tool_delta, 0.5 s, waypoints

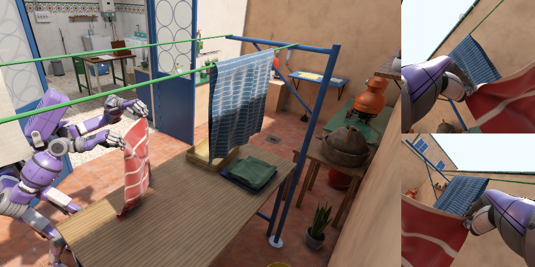R -312 543 818, 78 60 19, 58 -80 15, 0, tips 17 49 121, 23 56 125, 4 53 124, -12 51 122. L -282 543 1104, 72 59 -35, -53 80 26, 0, tips 18 -48 121, 22 -57 126, 5 -51 122, -13 -50 121. Base. Camera 995, 2 50 87, 100 -4 0

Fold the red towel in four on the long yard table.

R489490541502500500500t503528482i496477489m500492495r500500500 L489510541498500500500t503470481i497524488m500506497r500500500 B500500500
